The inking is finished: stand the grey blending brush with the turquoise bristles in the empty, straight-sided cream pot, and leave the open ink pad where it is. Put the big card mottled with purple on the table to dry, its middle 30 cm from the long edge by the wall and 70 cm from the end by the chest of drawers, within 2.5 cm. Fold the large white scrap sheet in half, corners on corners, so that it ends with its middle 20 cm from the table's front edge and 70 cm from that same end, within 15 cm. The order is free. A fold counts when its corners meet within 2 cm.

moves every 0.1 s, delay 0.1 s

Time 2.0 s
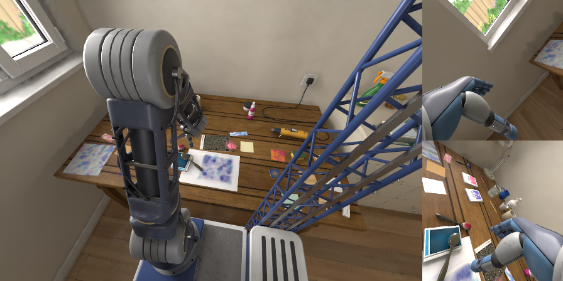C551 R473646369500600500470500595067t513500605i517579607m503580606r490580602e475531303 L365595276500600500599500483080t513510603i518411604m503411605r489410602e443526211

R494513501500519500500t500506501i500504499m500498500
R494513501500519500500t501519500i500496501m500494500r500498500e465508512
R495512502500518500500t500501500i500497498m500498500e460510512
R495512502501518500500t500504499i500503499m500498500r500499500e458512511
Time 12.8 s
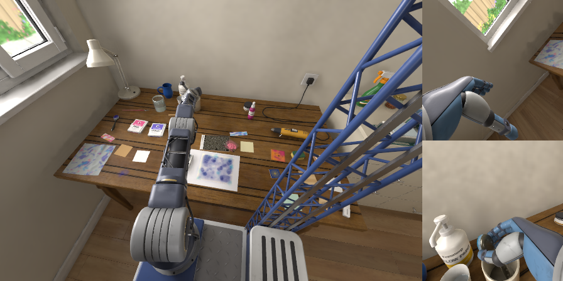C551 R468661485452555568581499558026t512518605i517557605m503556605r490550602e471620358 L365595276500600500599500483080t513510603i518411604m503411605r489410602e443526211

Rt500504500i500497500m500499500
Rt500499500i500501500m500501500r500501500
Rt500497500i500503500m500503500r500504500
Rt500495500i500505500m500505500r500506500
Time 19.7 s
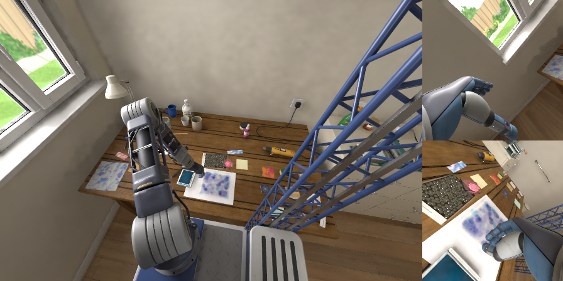C550 R480718368492600503597509477006t513533602i517550604m503553604r490554602e442590354 L366590279500600500599500484080t513510603i518411604m503411605r489410602e444521214

R499528494499501500500e493529502
R498524497t500496501e494526501
R499516499e499516501
R500509499
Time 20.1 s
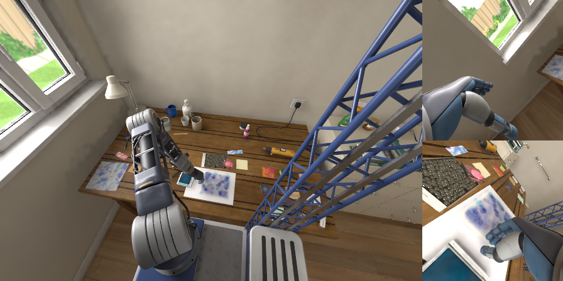C550 R479731365492600502596508474014t512527604i517553605m503553606r490554602e441604355 L365591280500600500599500483080t513510603i518411604m503411605r489410602e442522214

R501504499
hold
hold
hold
R499500500
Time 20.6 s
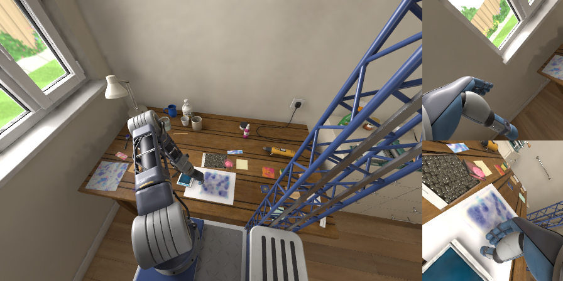C550 R480732365492600502597508475014t512526604i517553605m503553606r490554602e441605355 L366590279500600500599500484080t513510603i518411604m503411605r489410602e444521214

R498502500
R497503500
R497503501
R497504501
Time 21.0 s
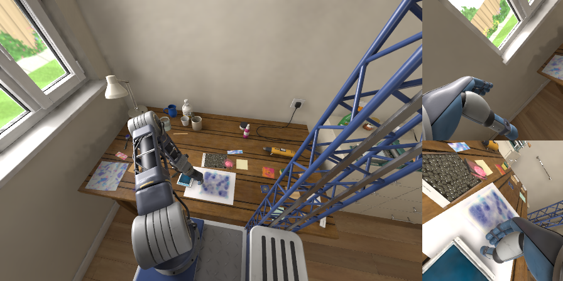C550 R478733366492600502597508475014t512526604i517553605m503553606r490554602e441606355 L366590279500600500599500484080t513510603i518411604m503411605r489410602e444521214

R499504500
R500504499
R500503500
R500503500
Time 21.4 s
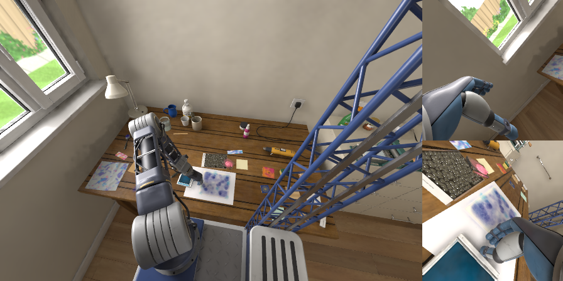C550 R477735366492600502597508475014t512526604i517553605m503553606r490554602e441608355 L366590279500600500599500484080t513510603i518411604m503411605r489410602e444521214

R501503499
R501499499
Ri501501500m500501500
hold
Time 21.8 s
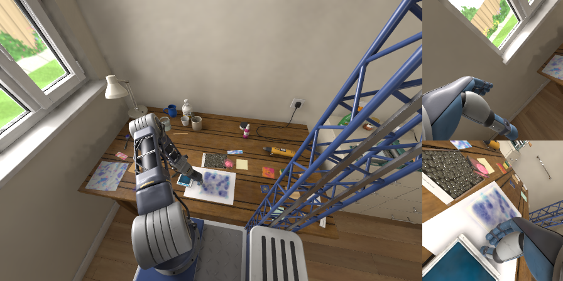C550 R477735366492600502597508475014t512526604i517552605m503552605r490554602e441608355 L366590279500600500599500484080t513510603i518411604m503411605r489410602e444521214

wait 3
R500501500
R500502500501500500500t500497500i499502500m500503500r500502500
R501501500i499503500
R502501499t500495500i500506500m500506500r500504500
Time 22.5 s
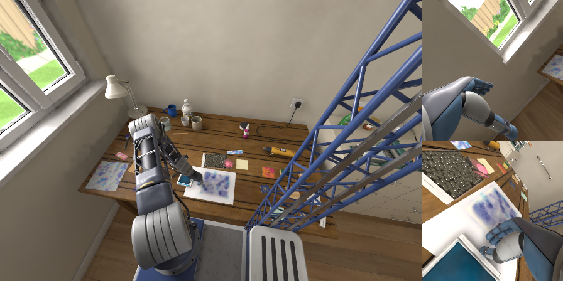C551 R480736365492600502596508475015t512525604i518553605m503553605r490555602e442609354 L368591279500600500599500483080t513510603i518411604m503411605r489410602e445522213

R503501498i500507501m500507501
R504500498t500494500i500510501m500509501r500505500
R504500498t500496500i500510501m500509501
R504501498t500495500i500512501m500510501r500505500
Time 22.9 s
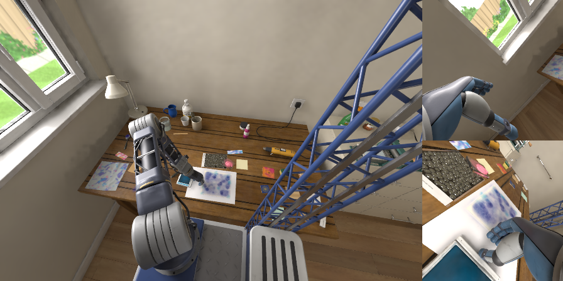C550 R478735366492600503597508475027t512520604i517558605m503559605r490559602e440608355 L366590279500600500599500484080t513510603i518411604m503411605r489410602e444521214

R504501498i500510501m500508501
R504501498t500495500i500511500m501510500r500505500
R504501498i500510500
R504501498t500495500i500511500m500509500r500505500
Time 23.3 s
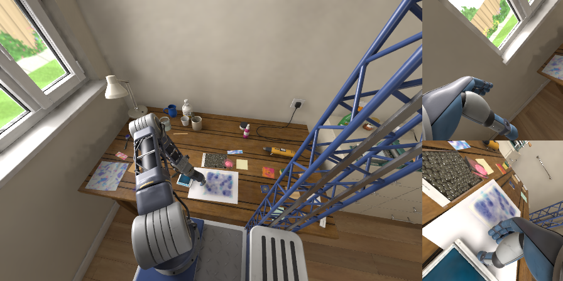C550 R480735366492600502597508475040t512515604i518567605m504568605r490565602e441608355 L366590279500600500599500484080t513510603i518411604m503411605r489410602e444521214

R505501498
R505501498t501495501i500510500m500506501r500505500
R504502498500500501500
R504502498t500495500i500509499m500505500r500505500
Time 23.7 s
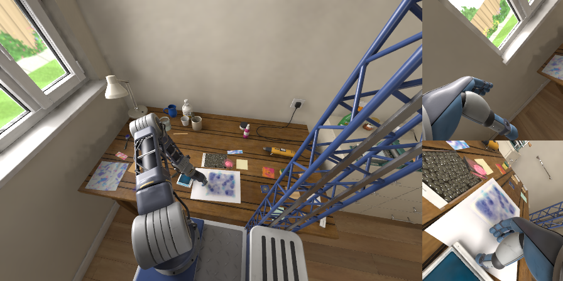C550 R481735366492600502597508475053t513509605i518574605m503575605r490571602e441608356 L366590279500600500599500484080t513510603i518411604m503411605r489410602e444521214

R504502498
R504502498t500495500i500509499m500506501r500505500
R504501498t500496500i500506499m500504501
R504501498t500494500i501506499m500506501r500505500
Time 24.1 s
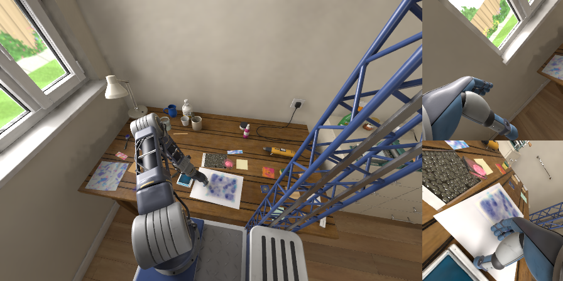C550 R482735365492600502597508475063t512504605i517583604m504577605r490576602e442608356 L366590279500600500599500484080t513510603i518411604m503411605r489410602e444521214

R504501498t500496500i500498501m500507501r500503500
R504501498i500495501
hold
hold
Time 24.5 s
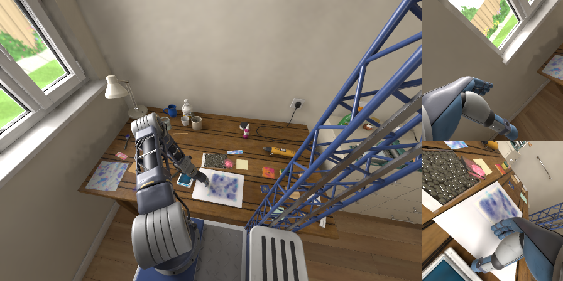C550 R484735365492600502597508475067t512500605i518579605m504580605r490579602e442608356 L366590279500600500599500484080t513510603i518411604m503411605r489410602e444521214

hold
R501499499
R501495499m500504501
R501490499i500499500m500501500
R502487500500502500500t500502500i500497501m500497500r500498500
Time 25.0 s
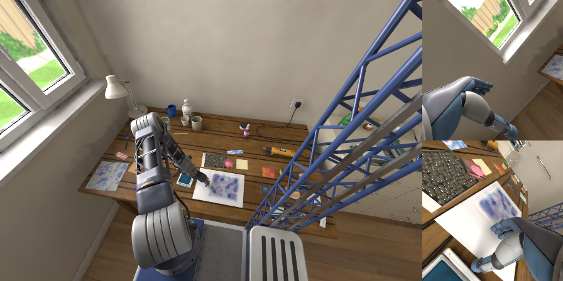C550 R484733365492600502597509475069t512500605i518579605m503584606r490579602e442606356 L366590279500600500599500484080t513510603i518411604m503411605r489410602e444521214

R507489501500507500500
R512494502499512500500t500504500i500496500m500496500r500496500
R515497503499515499500m500496500
R516499503499517499500t500504500i500497500m500496500r500496500e540500508
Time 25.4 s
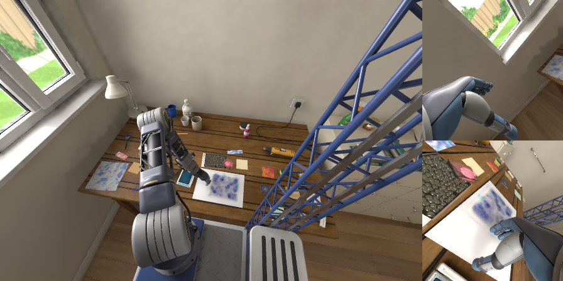C550 R487730366493600503593508463062t512503605i518575606m504580606r490576602e449603358 L366590279500600500599500484080t513510603i518411604m503411605r489410602e444521214

R517499503499518500500t500503500i500497500m500496500e545501507
R518499504499518500500t500504500i500496500m500496500r500496500e542501504
R518499504499517499500t500504500m500495500e541504502
R518499504499517499500t500504500i500496500m500495500r500495500e542504500
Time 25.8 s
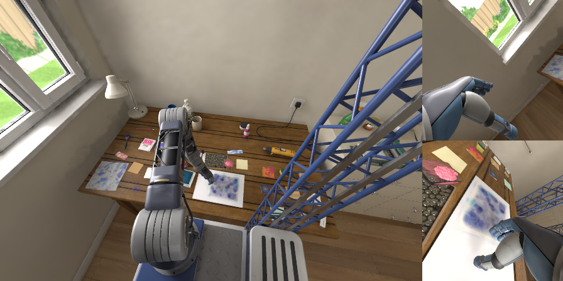C551 R496730366495600503579506439053t513507605i518571605m504575606r490571602e469604360 L368591279500600500599500483080t513510603i518411604m503411605r489410602e445522213

R518499504499518499500t500504500m500495500r500497500e540505498
R517500503499518499500t500504500i500495500m500495500r500496500e536509497
R517500503499518500500t500504500m500495500e535508495
R518499504499518500500t500504500m500498500r500495500e533509494
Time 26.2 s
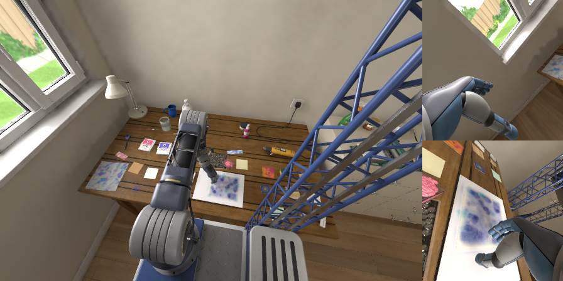C551 R505731368497600502557503418042t513512605i517566605m504568606r490567602e490608358 L368591279500600500599500483080t513510603i518411604m503411605r489410602e445522213

R518499504499518499500t501516498i500491499m500495499e533510493
R517500503499517499500t500504500i500495500m500494500r500495500e531512491
R518499503499517499500t500501500
R518499504499518499500t500505499i500496499m500498499r500496500
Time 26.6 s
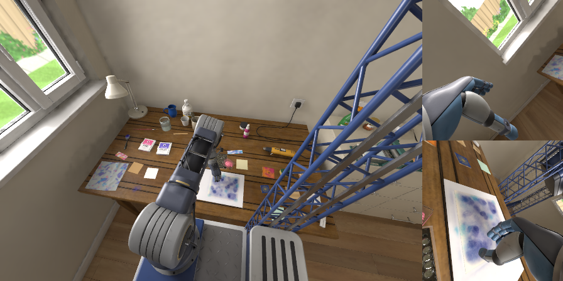C551 R512731370499600501536501407028t513521604i517560605m504562605r490562602e500611356 L368591279500600500599500483080t513510603i518411604m503411605r489410602e445522213

R517500504499518499500t501517495i500490497m500496498
R517499504500517499500t500502500i500498500m500498500r500496500
R518499503499517499500t501508498i500495499m500495499e518513491
R518499504499518500500t499496503i500500502m500497501r500496500e521515488
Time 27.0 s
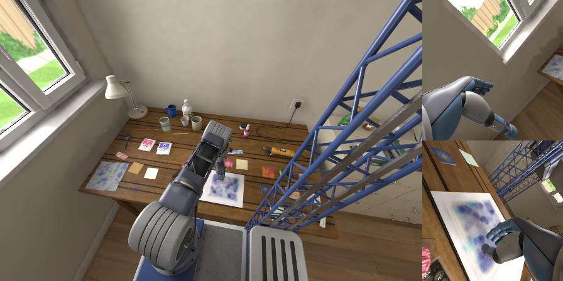C551 R519731372501600500509500400016t513528603i517554604m504559605r490557602e508617353 L368591279500600500599500483080t513510603i518411604m503411605r489410602e445522213

R517500504499518500500m500496501e517517489
R517499504499517499500t499497502i500500501m500497501r500497500e514517490
R513500502499514499500t500503500i500498500m500499500e511514491
R510500501500510499500t500500499i500499500m500497500
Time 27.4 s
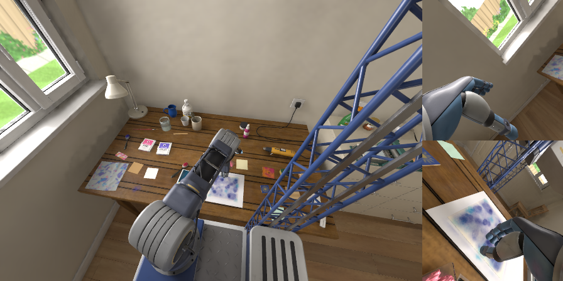C551 R526730374501600498483498402015t513526605i517553605m504554605r490554602e515624348 L368591279500600500599500483080t513510603i518411604m503411605r489410602e445522213

R506499501t500499500
R502499500500501500500
hold
hold
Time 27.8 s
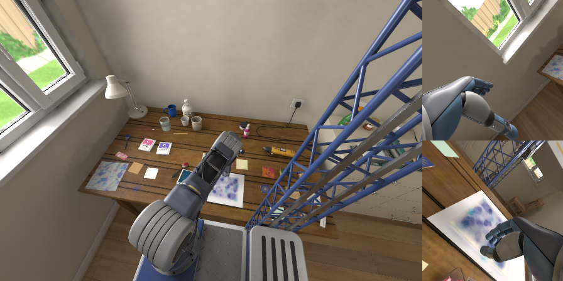C551 R528730374502600497476498403013t513526605i517552605m504552605r490553602e517627347 L368591279500600500599500483080t513510603i518411604m503411605r489410602e445522213

R502502499
R503506499
R503510499
R502511499
